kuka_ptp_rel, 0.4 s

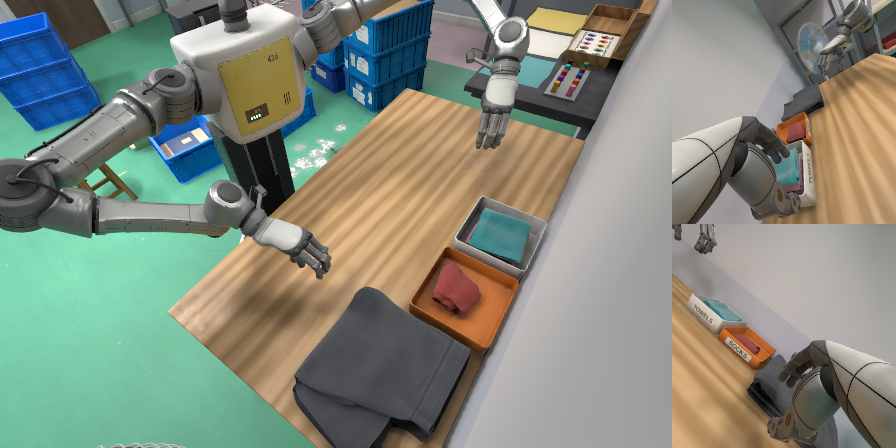R joints 72 82 -102 135 -7 -41 102, 570 -202 943, 35 16 -92, 84 38 38, 52, tips 13 17 134, 25 85 135, 7 85 135, -11 86 132. L joints 98 89 -116 96 -22 37 107, 617 335 1027, 10 -14 -99, -54 82 -17, 51, tips 13 -17 134, 25 -85 135, 6 -85 136, -11 -85 131. Torso joints 673. Base. Camera 955 -396 1601, -51 36 -78, 64 76 -7

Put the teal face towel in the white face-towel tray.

R: PTP_REL {A1 2.46, A2 2.03, A3 -0.51, A4 2.26, A5 3.90, A6 0.16, A7 -2.22}
R: GRIP(60.1)
R: SET_thumb({thumb_x -0.5, thumb_y -3.0, thumb_z 0.1})
R: SET_index({index_x 0.0, index_y 3.6, index_z 0.0})
R: SET_middle({middle_x 0.0, middle_y 3.2, middle_z 0.0})
R: SET_ring({ring_x -0.1, ring_y 3.6, ring_z 0.0})
L: PTP_REL {A1 2.66, A2 3.75, A3 -1.38, A4 4.62, A5 -4.13, A6 -1.42, A7 4.63}
L: GRIP(58.9)
L: SET_thumb({thumb_x -0.5, thumb_y 3.0, thumb_z 0.0})
L: SET_index({index_x 0.0, index_y -3.1, index_z 0.0})
L: SET_middle({middle_x 0.0, middle_y -3.4, middle_z -0.1})
L: SET_ring({ring_x 0.0, ring_y -3.1, ring_z 0.0})
